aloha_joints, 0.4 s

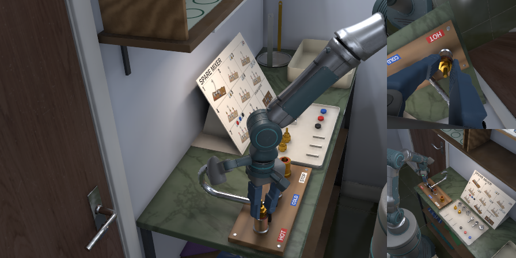R joints -59 22 114 4 40 68, 280 431 91, 0 8 -100, 20 98 8, 24. Torso joints 142. Base. Camera -362 1015 924, 70 -45 -55, -58 -81 -8
[-1.025, 0.381, 1.988, 0.062, 0.699, 1.180, 0.27, 0.142, 0.000, 0.000, 0.000]

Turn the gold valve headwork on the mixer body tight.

[-1.041, 0.387, 1.977, -0.063, 0.725, 2.236, 0.00, 0.142, 0.000, 0.000, 0.000]
